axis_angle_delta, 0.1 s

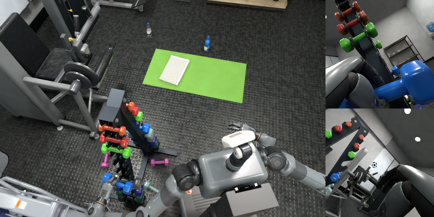R 350 -184 876, 52 57 -63, 41 48 78, 50, tips 17 14 123, 27 80 124, 6 79 124, -13 40 66. L 208 607 770, 57 -45 -68, -64 27 -72, 22, tips 13 -17 124, 24 -54 124, 6 -57 124, -14 -43 56. Base. Camera -192 337 2234, 51 -7 -86, -20 -98 -4

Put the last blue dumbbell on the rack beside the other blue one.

right position: -0.1 -0.2 0.0; rotation: 0.95 -0.30 0.02 0.2; gripper: 4.9; thumb: 0.0 -0.1 0.0; index: 0.0 0.0 0.0; middle: 0.0 0.0 0.0; ring: 0.0 0.0 0.0
left position: 1.1 0.3 2.1; rotation: -0.55 -0.55 0.63 7.2; gripper: 0.7; thumb: 0.7 -3.7 -1.1; index: -0.1 1.3 -0.7; middle: 0.0 1.1 -0.6; ring: 0.0 0.0 0.0
base: 0.0 0.0 0.0
